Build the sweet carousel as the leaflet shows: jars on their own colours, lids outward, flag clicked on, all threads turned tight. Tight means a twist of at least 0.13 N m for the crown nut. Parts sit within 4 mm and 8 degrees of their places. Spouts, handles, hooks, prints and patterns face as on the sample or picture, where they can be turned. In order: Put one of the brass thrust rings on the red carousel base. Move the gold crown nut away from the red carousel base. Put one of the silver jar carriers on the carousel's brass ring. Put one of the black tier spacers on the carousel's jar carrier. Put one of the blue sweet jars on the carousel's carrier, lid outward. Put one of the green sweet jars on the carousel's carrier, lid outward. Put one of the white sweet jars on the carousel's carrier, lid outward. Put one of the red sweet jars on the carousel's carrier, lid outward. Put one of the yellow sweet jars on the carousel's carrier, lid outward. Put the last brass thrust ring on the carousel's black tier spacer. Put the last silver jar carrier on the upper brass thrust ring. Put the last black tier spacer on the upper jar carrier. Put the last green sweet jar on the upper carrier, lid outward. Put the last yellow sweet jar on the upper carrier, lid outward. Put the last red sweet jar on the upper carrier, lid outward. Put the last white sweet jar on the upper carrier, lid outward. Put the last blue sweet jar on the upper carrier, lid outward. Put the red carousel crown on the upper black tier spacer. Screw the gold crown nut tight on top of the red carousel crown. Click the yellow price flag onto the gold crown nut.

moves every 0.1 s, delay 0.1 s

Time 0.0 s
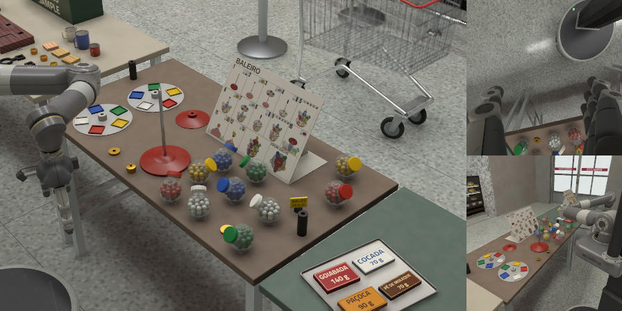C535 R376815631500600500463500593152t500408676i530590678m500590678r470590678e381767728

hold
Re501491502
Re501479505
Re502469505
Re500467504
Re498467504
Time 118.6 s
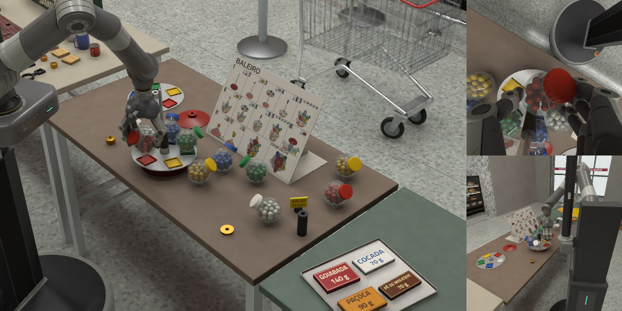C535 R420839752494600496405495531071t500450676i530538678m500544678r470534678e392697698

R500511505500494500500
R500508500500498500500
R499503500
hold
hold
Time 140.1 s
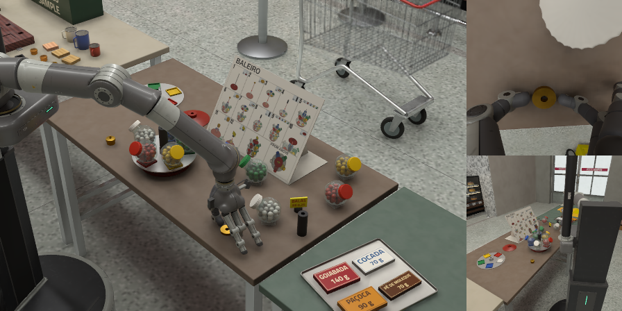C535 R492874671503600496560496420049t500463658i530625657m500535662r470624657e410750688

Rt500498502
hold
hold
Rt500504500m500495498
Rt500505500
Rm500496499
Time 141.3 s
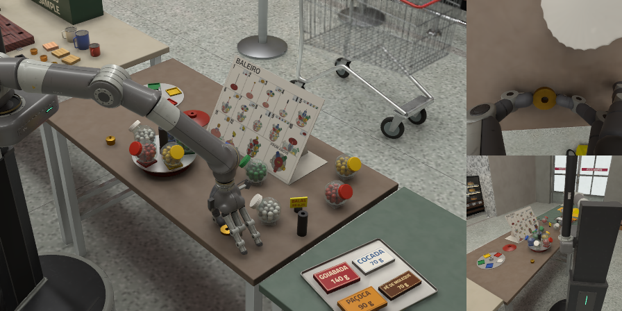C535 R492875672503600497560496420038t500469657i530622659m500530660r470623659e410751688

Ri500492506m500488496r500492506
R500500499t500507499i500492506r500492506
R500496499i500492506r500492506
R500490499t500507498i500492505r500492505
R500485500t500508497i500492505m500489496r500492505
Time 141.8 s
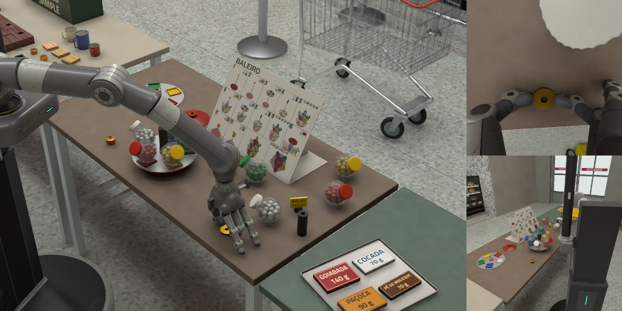C535 R492874671503600496560495420034t500470658i530611668m500527659r470611667e409750688

R500483500i500492505m500489496r500492505
R500481500i500492505r500492505
R499476501i500493504r500492504
R499468502e494474498
R494462509
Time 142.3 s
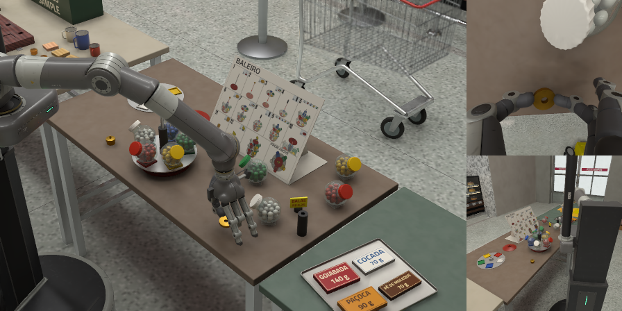C535 R492863672503600496560495420033t500470657i530599675m500527660r470599675e408741688

R487459520t500508497i500498500m500488495r500497501
R482460532
R478462539i500498501
R475464542
R474465543
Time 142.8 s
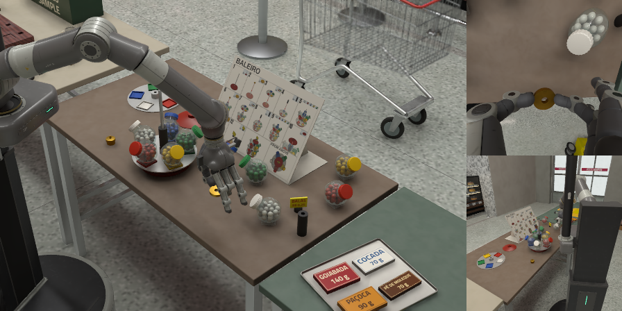C535 R483841686504600496560494420033t500471658i530596676m500527660r470595676e402716693

R474467544
R474467544
R474467544
R474466544e477470517
R474466544
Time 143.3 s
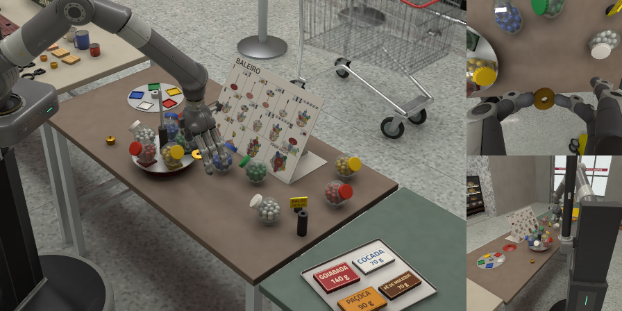C535 R467821713504600496560494420033t500471658i530595676m500527660r470595676e387690707

R474467543
R474467545
R474466545501500501500
R474466544
R475466543
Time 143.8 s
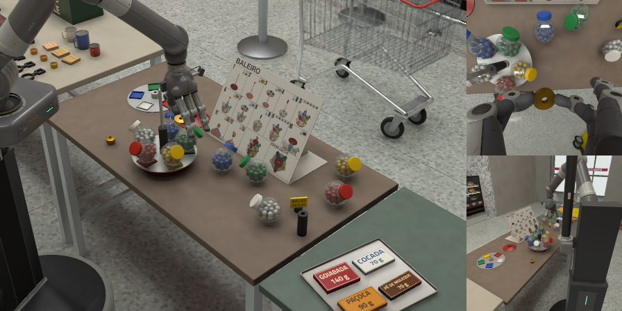C535 R454804735504600496560495420033t500471658i530595676m500527660r470595676e375679715

R475467544
R474467544
R475468542
R478471537
R482479530
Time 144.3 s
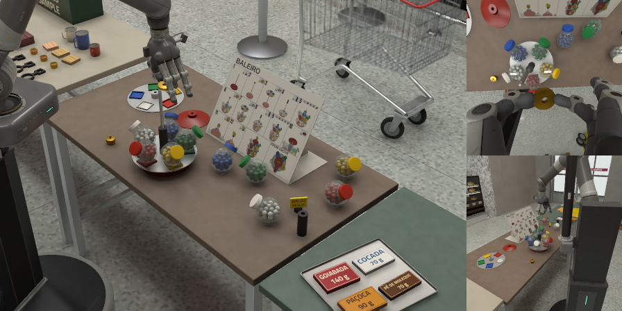C535 R439785760503600496560495420033t500471658i530595676m500527660r470595676e358669724

R487488523
R492498515
R496506507
R499508502
R500504500
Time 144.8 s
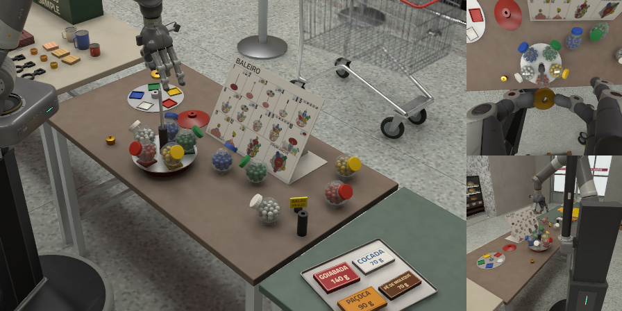C535 R435784767503600496560495420033t500471658i530595676m500527660r470595676e357668726

hold
hold
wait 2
Ri500508496r500508496
hold
Ri500508496r500508496
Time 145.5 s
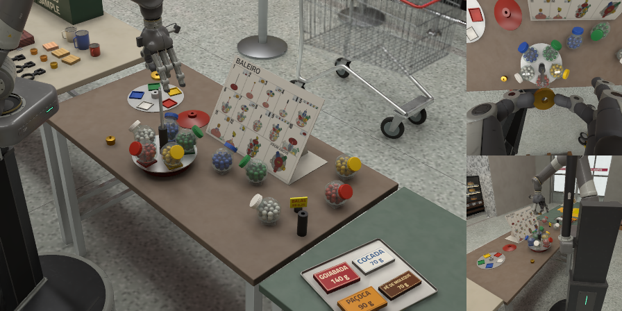C535 R435784767503600497560496420033t500471658i530601674m500527660r470600673e357669726

Ri500507496r500507496
Ri500507495r500507496
Ri500507495r500507495
Ri500507495r500507495
Ri500507495r500507495
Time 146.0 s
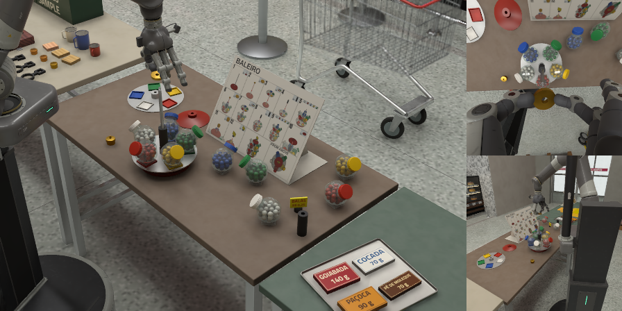C535 R435784767503600497560496420033t500471658i530611667m500527660r470611667e357669726

hold
hold
R500505501498500498500
R501512502495500496500
R501518504493500494500
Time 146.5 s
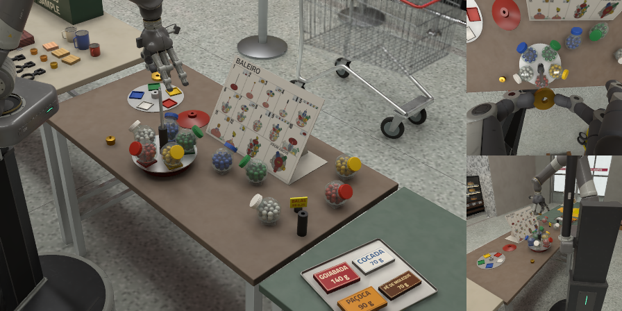C535 R435787768506600493560491420033t500471658i530616664m500527660r470615664e358669728

R501520505493500493500
R500517503495500495500
R499512500
R499511499
R500511500
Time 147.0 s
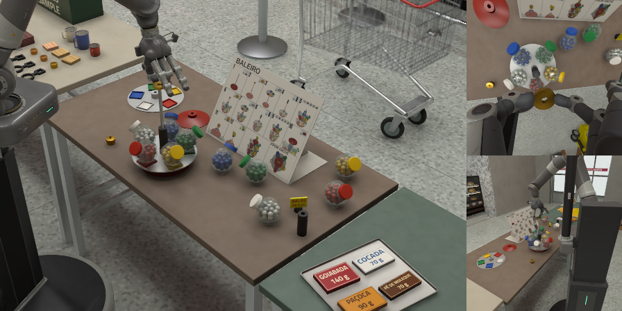C535 R436795769512598486559481421033t500471658i530616664m500527660r470615664e360671732

R500511500
R500511500
R500513499
R500514499
R500511500497500503500
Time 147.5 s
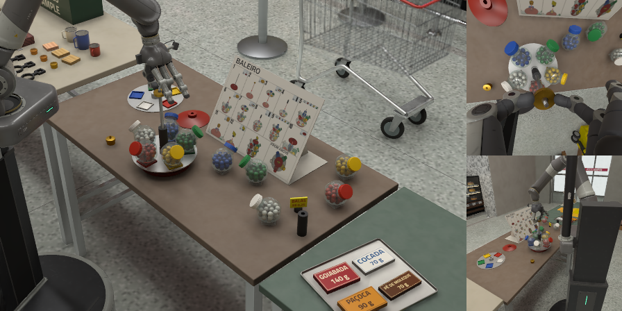C535 R436803769512598486559481421033t500471658i530616664m500527660r470615664e364673734

R500507501495501507500
R501505501493501510500
R501504501491501512500
R501503501490502512500
R501503500490502512500
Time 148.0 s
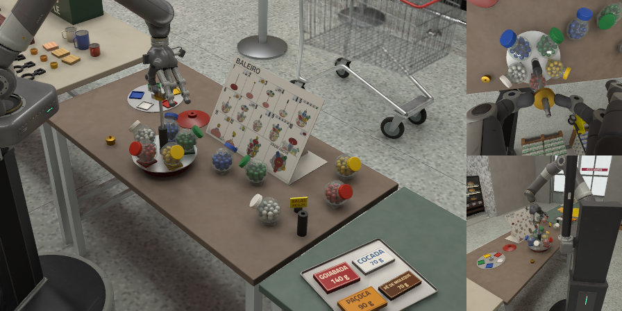C535 R436806769493596472561481423033t500471658i530616664m500527660r470615664e375683741

R501503500490501513500
R501504501490501513500
R501505501490502513500
R501507500491502512500i500507495m500490496r500505496
R501510500494500507500
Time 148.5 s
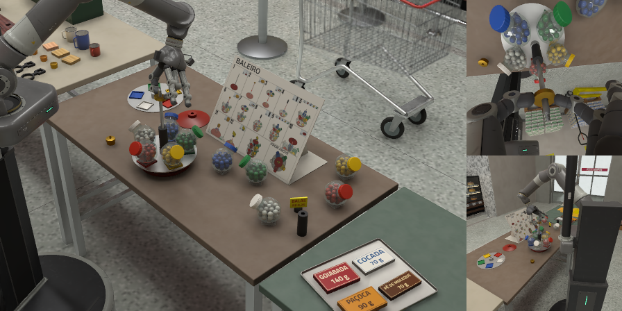C535 R436807769472586457562482424033t500471657i530616663m500528660r470615664e385695749

R500514500498499501500i500507494
R500521499503499496500i500502498r500503498
R499529499505499494500i500502498e504499491
R499534499504500496500i500502498
R500537499
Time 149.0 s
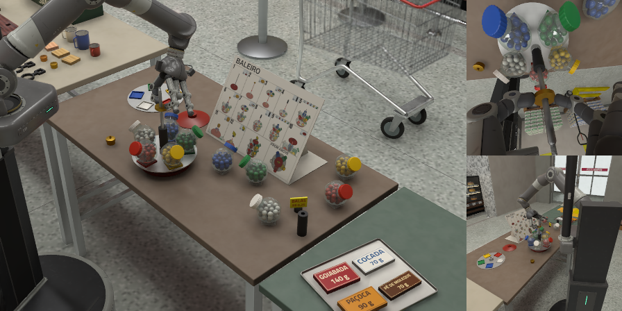C535 R436821769474587458563482424033t500472657i530625657m500528661r470622659e390702750

R500534500500500499500
R500527500
R500518499
R500512499
R500509500
